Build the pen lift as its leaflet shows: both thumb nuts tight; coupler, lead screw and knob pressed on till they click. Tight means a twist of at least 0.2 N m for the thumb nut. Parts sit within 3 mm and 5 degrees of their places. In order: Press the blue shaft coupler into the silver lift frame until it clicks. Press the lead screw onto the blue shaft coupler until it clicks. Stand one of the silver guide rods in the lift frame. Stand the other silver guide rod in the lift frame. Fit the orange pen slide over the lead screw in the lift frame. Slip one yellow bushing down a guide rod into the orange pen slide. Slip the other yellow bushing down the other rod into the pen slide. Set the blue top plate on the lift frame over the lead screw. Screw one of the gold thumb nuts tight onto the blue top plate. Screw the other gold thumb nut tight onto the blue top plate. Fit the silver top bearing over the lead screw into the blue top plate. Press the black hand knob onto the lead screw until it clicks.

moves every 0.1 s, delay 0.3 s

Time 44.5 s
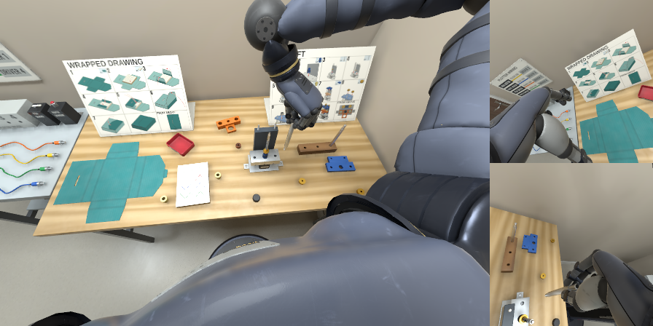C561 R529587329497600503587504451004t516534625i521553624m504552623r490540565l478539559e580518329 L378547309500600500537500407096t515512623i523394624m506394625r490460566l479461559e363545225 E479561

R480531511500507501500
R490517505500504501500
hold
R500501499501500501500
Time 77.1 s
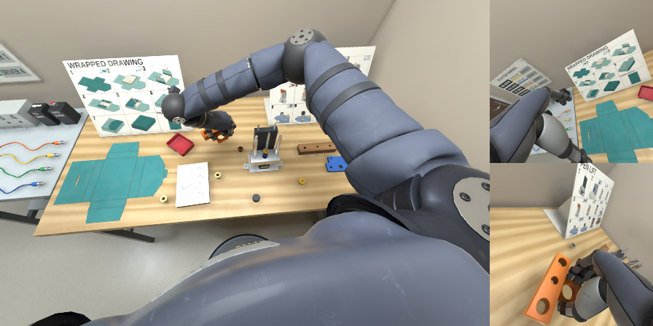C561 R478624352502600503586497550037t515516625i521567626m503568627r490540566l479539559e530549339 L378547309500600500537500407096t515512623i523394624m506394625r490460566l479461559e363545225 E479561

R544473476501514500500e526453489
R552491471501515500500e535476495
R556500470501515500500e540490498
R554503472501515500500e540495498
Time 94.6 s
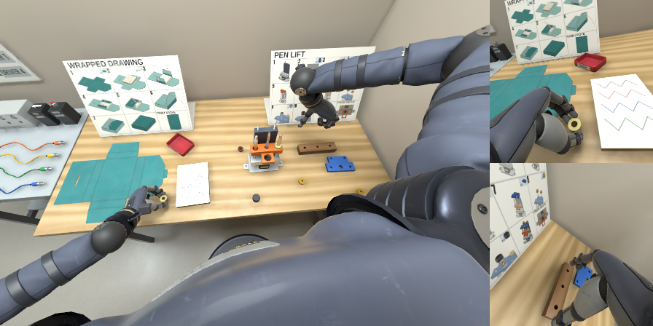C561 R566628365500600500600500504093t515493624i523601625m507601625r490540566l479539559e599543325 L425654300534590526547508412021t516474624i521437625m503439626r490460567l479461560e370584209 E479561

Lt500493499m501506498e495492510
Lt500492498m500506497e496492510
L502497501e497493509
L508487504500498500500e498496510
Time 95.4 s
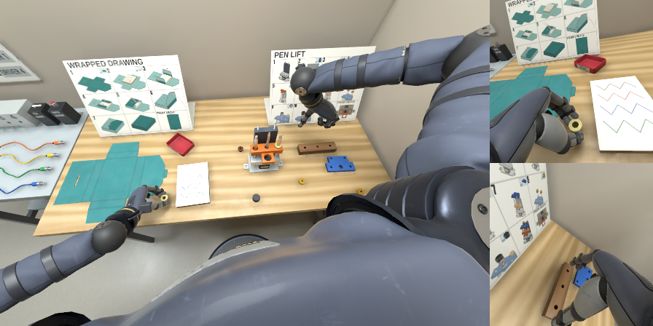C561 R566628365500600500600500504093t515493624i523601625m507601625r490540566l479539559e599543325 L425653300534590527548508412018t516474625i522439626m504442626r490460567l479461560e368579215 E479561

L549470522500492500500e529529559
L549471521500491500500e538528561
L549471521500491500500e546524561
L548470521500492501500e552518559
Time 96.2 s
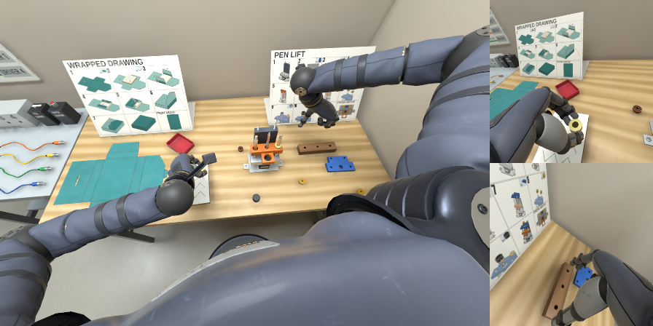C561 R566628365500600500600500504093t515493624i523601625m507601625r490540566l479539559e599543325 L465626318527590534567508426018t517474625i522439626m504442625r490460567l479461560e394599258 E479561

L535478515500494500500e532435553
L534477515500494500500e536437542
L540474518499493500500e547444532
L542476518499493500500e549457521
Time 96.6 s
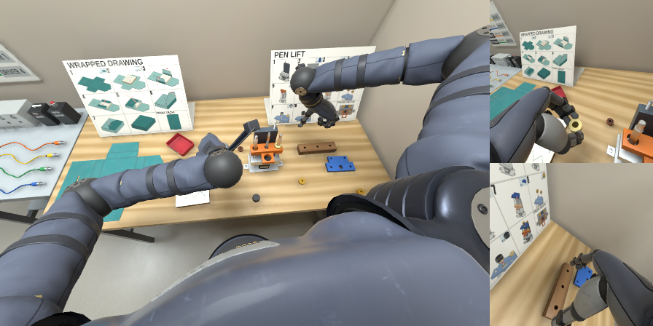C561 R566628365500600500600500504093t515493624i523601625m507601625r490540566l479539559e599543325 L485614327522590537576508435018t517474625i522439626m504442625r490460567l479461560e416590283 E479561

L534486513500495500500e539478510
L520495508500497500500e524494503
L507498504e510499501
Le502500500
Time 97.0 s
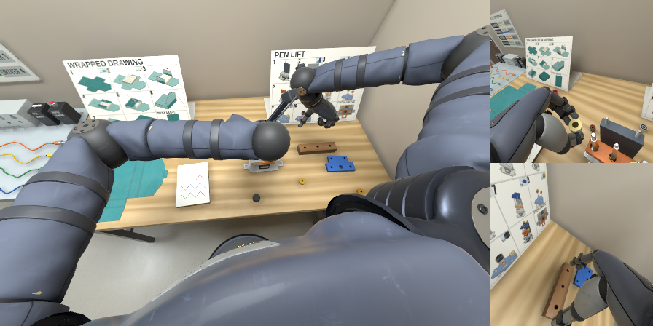C561 R566628365500600500600500504093t515493624i523601625m507601625r490540566l479539559e599543325 L502604335518590539582508444018t517474625i522439626m504442625r490460567l479461560e435566298 E479561

hold
L500500499
hold
hold
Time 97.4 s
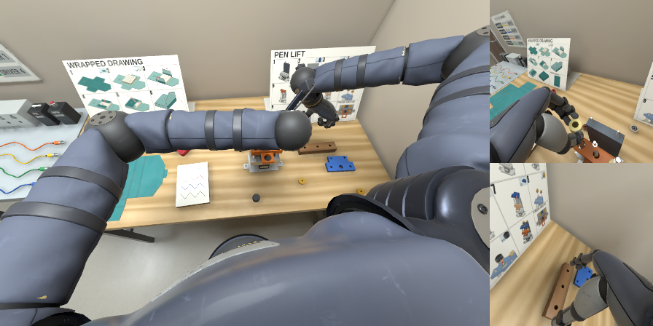C561 R566628365500600500600500504093t515493624i523601625m507601625r490540566l479539559e599543325 L508602337516590539584508446018t517474625i522439626m504442625r490460567l479461560e442564299 E479561

L499501500502499499500
L498501499504500498500
L498501498505500498500
L499501498505500498500
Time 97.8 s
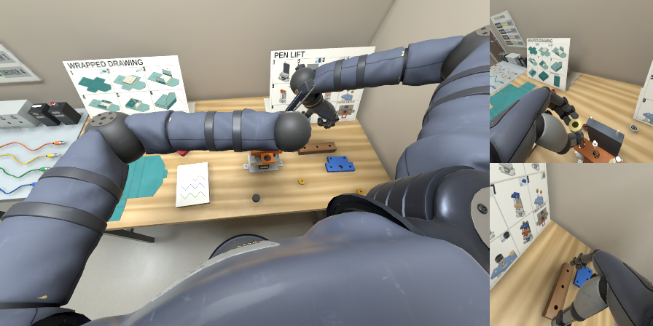C561 R566628365500600500600500504093t515493624i523601625m507601625r490540566l479539559e599543325 L507602337517590539584508446018t517474625i522439626m504442625r490460567l479461560e441565299 E479561

hold
L500501500
L500503500
L499506500
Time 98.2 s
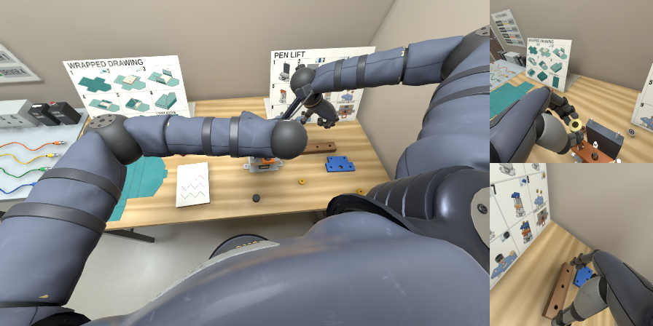C561 R566628365500600500600500504093t515493624i523601625m507601625r490540566l479539559e599543325 L507603337519587546584509447018t517474625i522439626m504442625r490460567l479461560e440566298 E479561

L499511499
L500516499e500518496
L500516500e501521495
L500513500e500517495
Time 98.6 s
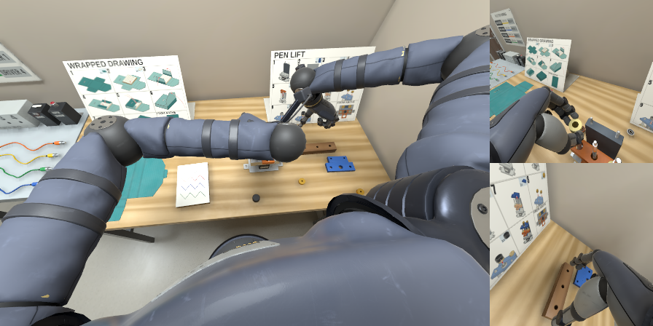C561 R566628365500600500600500504093t515493624i523601625m507601625r490540566l479539559e599543325 L507604337519587546584509447018t517474625i522439626m504442625r490460567l479461560e440567298 E479561

L500514499e500518494
L500518499e500523492
L500520499e500526490
L500520499e500523490
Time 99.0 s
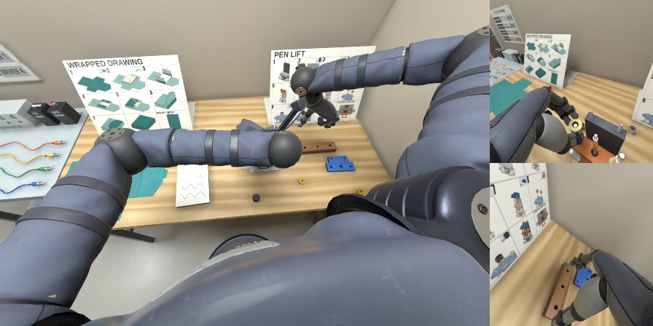C561 R566628365500600500600500504093t515493624i523601625m507601625r490540566l479539559e599543325 L507611336519587546584509447018t517474625i522438626m504442625r490460567l479461560e440574296 E479561

L500516499e500518491
L500510499e500514493
L500508499e500511494
L500508500e500510495
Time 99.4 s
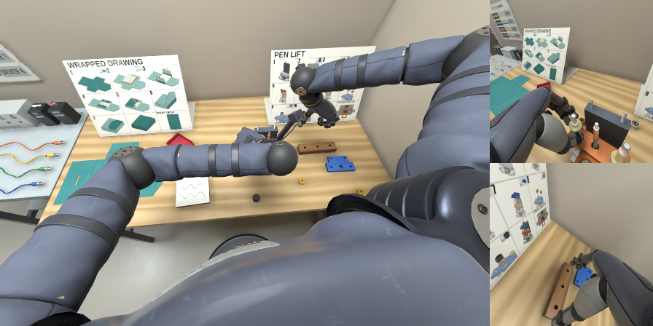C561 R566628365500600500600500504093t515493624i523601625m507601625r490540566l479539559e599543325 L507619336519587546584509447018t517474625i522438626m504442625r490460567l479461560e440584292 E479561

L500505500e500506497
L500502500
Lt498498500m500501500
Lt498497500m500502500
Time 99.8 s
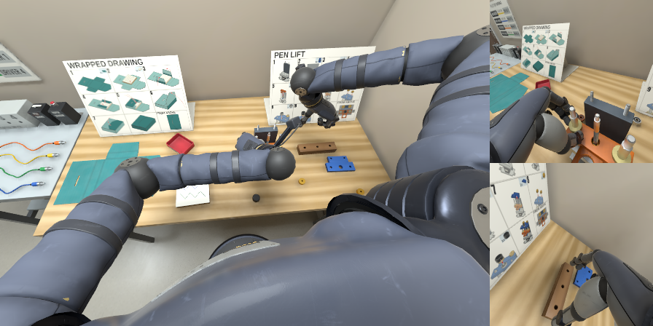C561 R566628365500600500600500504093t515493624i523601625m507601625r490540566l479539559e599543325 L507623336519587546584509447018t517474625i522438626m504442625r490460567l479461560e441590290 E479561

Lt497497500m500503500
Lt497496499m500505498
Lt497495499m501506497
hold
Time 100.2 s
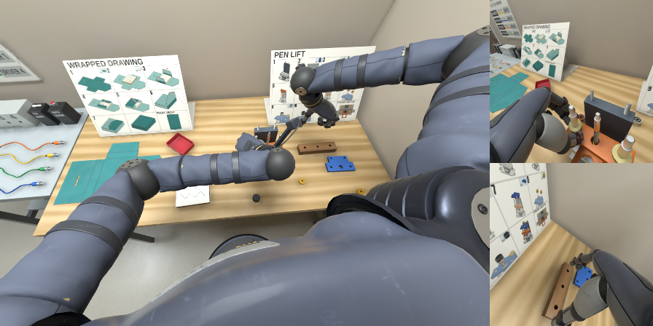C561 R566628365500600500600500504093t515493624i523601625m507601625r490540566l479539559e599543325 L507624336519587546584509447019t516474625i522439626m504441626r490460567l479461560e441590289 E479561

hold
hold
hold
hold
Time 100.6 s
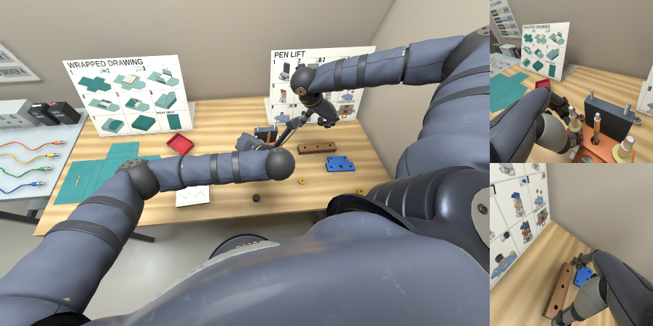C561 R566628365500600500600500504093t515493624i523601625m507601625r490540566l479539559e599543325 L507624336519587546584509447019t515474625i521439626m504442626r490460567l479461560e441590289 E479561

hold
R512507492 Lt499498500i500501500m500501500e501504498
R526514483500500499500e522513483 Lt500499500m500501500
R538520476e531519473 Lt500501500i500499500m500499500e501508495
R544524472500500499500e532517467 L501498500t500503500i500497500m500498500
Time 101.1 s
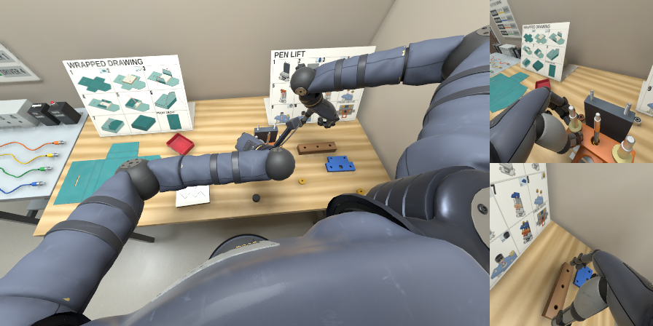C561 R567628364500600500600500504093t515493624i523601625m507601625r490540566l479539559e599543325 L507624336519587546584509447019t515475625i521439626m504442626r490460567l479461560e441590289 E479561

R546526470e531514464 L500486500t500504500i499496500m500497500
R543525471500500499500e527512465 L499471501t500505500i499493500m500493500e499473514
R533523478 L498462499t500502499i501494499m501491499e496444525
R521521486 L493462497499500500500t500498499i502496499e492438524
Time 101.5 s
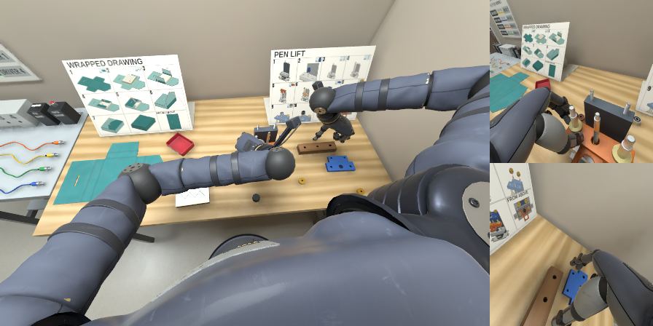C561 R584637353501600500600499504093t515493624i523601625m507601625r490540566l479539559e611549314 L507622336519587546584509447023t515476625i522437626m504440626r490460567l479461560e441592288 E479561

R509513494501500499500 L474481493495499502500e477458512
L454502487492499503500i501500500m501499500e460481500
L445512484490500503500i501500500e452490493
L444514483490500504500t499499500e452492489
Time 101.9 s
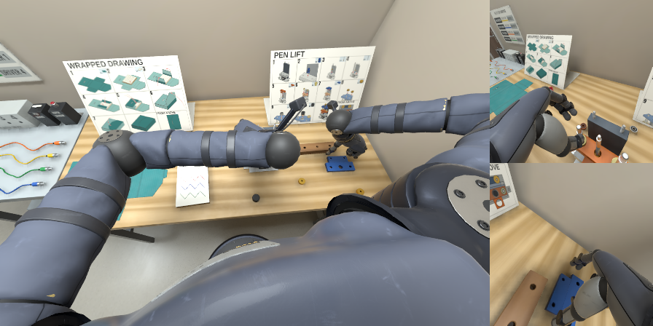C560 R596648345502600500600498504093t515493624i523601625m507601625r490540566l479539559e619553303 L504608335519587545584509447032t516478624i522431625m505431625r490460567l479461560e438574296 E479561

L445514483490499504500e454495485
R501500500 L447515483490499504500e454498481
L447515483490500504500e456492479
L445515484490500504500e457489476
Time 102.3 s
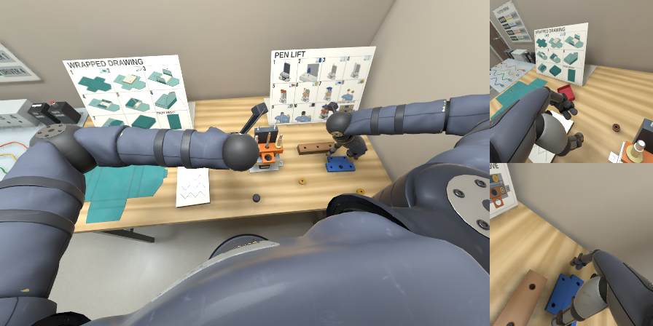C561 R597648345503600501600497504093t515493624i523601625m507601625r490540566l479539559e620553303 L481613328514594533584506447031t515476624i523430625m506431625r490460567l479461560e420567294 E479561

L445515484490499504500e458493472
L446515483490499504500e461495469
L447514484491499504500e464495467
L449514484491500504500e467493466
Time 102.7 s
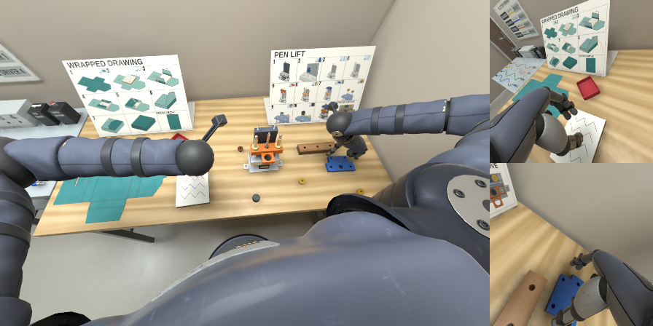C561 R597648345503600501600497504093t515493624i523601625m507601625r490540566l479539559e619553303 L459619321509598520584504446030t515476624i524430625m506431625r490460567l479461560e398564284 E479561

L456512487492500504500e474493471
L467508490494499503500e483495479
L483504494
hold
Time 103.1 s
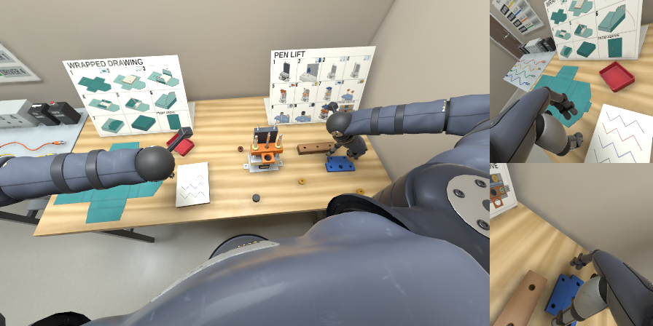C561 R597648345503600501600497504093t515493624i523601625m507601625r490540566l479539559e619553303 L433627312502600504585500447030t515476624i524430625m506431625r490460567l479461560e382562269 E479561

L500500500
hold
R500501500
R500509500499500500500
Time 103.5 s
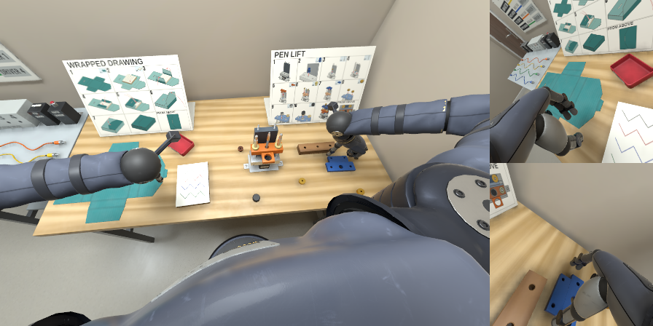C561 R597648345503600501600497504093t515493624i523601625m507601625r490540566l479539559e620553303 L427628310500600500585500447030t515476624i524430625m506431625r490460567l479461560e377560263 E479561

R500518500
R499521500
R500518500
R500510500
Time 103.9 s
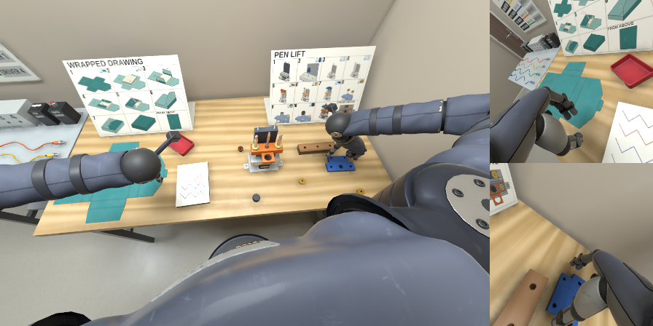C560 R597651345503600500600497504093t515493624i523601625m507601625r490540566l479539559e619554304 L426628310500600500585500447030t515476624i524430625m506431625r490460567l479461560e377560264 E479561

L500500500
hold
hold
Rt500504500i500496500m500495500
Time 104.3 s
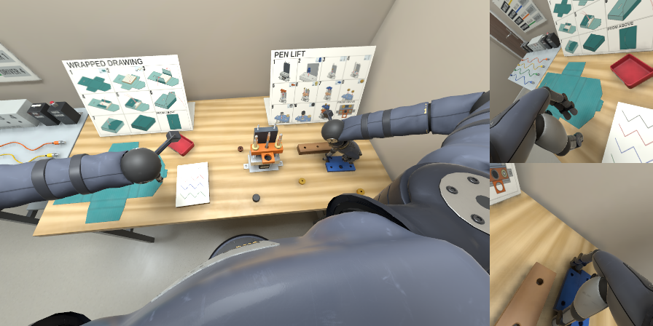C561 R597657345503600500600497504093t515493624i523601625m507601625r490540566l479539559e616556308 L426628310500600500585500447030t515476624i524430625m506431625r490460567l479461560e377560263 E479561

Ri500495500
Rt500504500i500496500m500495500
R500500499t500504500i500496500m500495500
Rt500504500i500496500m500495500
Rt500504500i500496500m500495500
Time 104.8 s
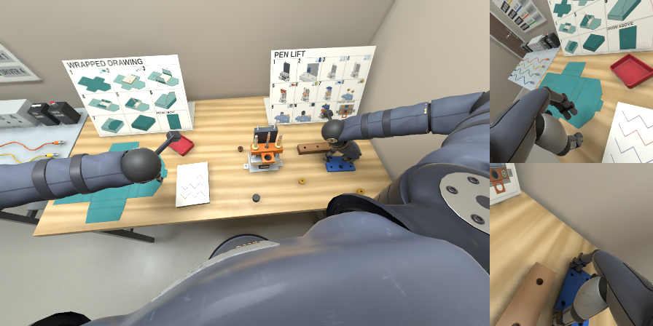C561 R597657345503600500600497504086t515496625i523597626m507597625r490540566l479539559e616556308 L426628310500600500585500447030t515476624i524430625m506431625r490460567l479461560e377560263 E479561

Rt500499500i500496500m499500500
Rt500505500i500498500m500497500
Rt501521501i500492501m500491500r500500498l500500498
Rt502535498i499486501m500484499r500500497
R499497500t502538496i499482500m499482498r500500497l500500497
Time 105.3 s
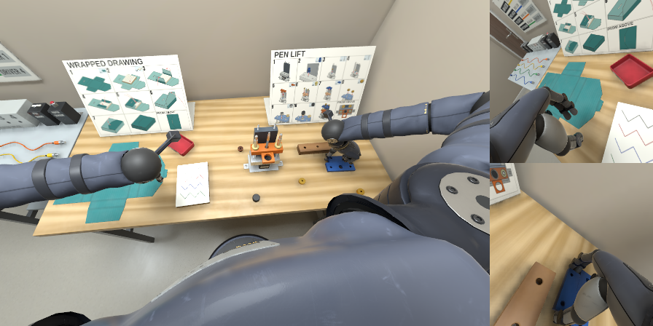C561 R597657345503600500600497504079t515499624i523592625m506593625r490540566l479539559e616556308 L426628310500600500585500447030t515476624i524430625m506431625r490460567l479461560e377560263 E479561

R496484500i499481499m499481497r500500497
R492468501m500480497r500500497l501501498
R485454501t501536496r500500497l501501498
R479445500499499500500m500481497r500500497l500501498
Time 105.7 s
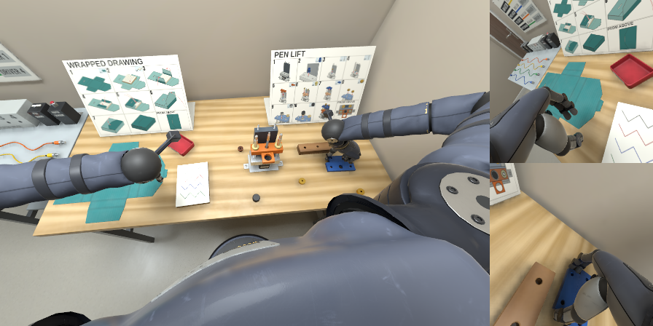C561 R596656345503600500600497504074t516503625i523592626m506592625r490540563l479539557e616556308 L426628310500600500585500447030t515476624i524430625m506431625r490460567l479461560e377560263 E479561

R476442501
R475442501i499482500r500501497l500500498
R473443501
R470446502499499500500l500501498
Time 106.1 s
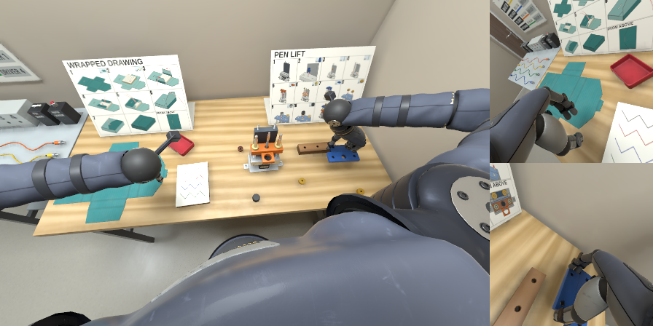C561 R590637345503600500600497505074t515502625i524591625m507591625r490540560l479540554e620552303 L426628310500600500585500447030t515476624i524430625m506431625r490460567l479461560e377560264 E479561

R463457502e482482525 Le500499500
R458469502499499500500r499501499l500501499e473474533
R452478503499499500500e464468537
R444486503498499500500e452466541
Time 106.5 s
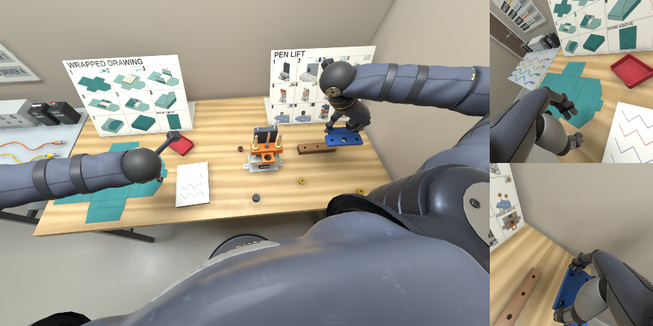C561 R576610346502600499600498506074t515502625i524591625m507591625r491541557l479541552e618549305 L426628310500600500585500447030t515476624i524430625m506431625r490460567l479461560e377560264 E479561

R438490503r500502499e444469540
R436492503499499500500e438471535
R436494503e437475528
R436497503499499501500e434477521
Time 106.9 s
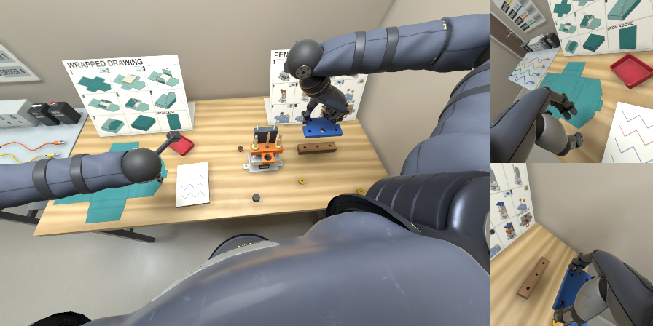C561 R554602347503600498600497507074t515502625i524591625m507591625r490542556l478542551e602536321 L426628310500600500585500447030t515476624i524430625m506431625r490460567l479461560e377560264 E479561

R445502502499499501500e442485514
R460506501
R477507501
R491504500
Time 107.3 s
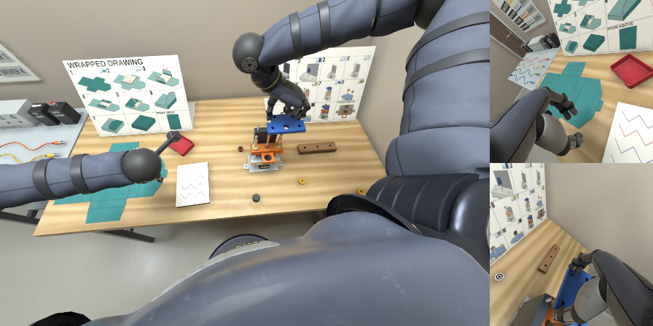C561 R526600348504600497600497508074t515502625i524591625m507591625r490543556l478542551e574524334 L427628310500600500585500447030t515476624i524430625m506431625r490460567l479461560e377560264 E479561

R499501500500499501500
hold
hold
R500501500499500501500
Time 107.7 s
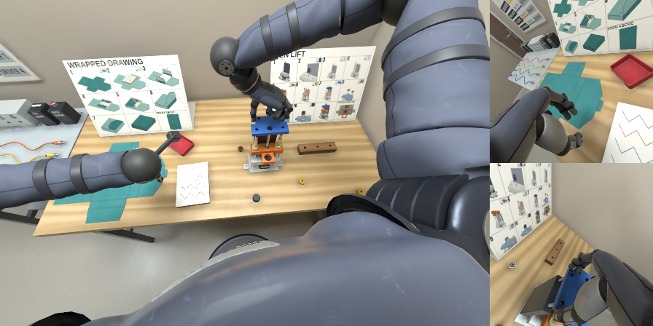C561 R517602348503600497600497509074t515502625i524591625m507591625r490543556l478542551e561524336 L427628310500600500585500447030t515476624i524430625m506431625r490460567l479461560e377560263 E479561

R501503500
R501507500
R501511499
R500512499
